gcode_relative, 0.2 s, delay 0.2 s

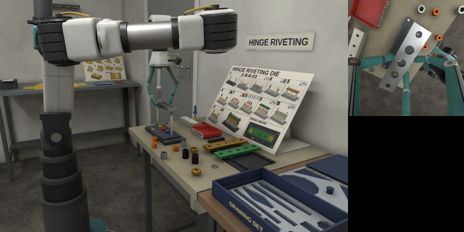R 391 -23 134, 1 0 -100, -100 -3 -1, 42, tips 0 -34 199, 20 13 198, -21 13 198. Base. Camera 28 -931 356, 40 88 -27, 91 -42 0

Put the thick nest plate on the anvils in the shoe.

G91 G1 X1.1 Y0.2 Z-4.8 A0.0 B0.0 C0.0 S27.0
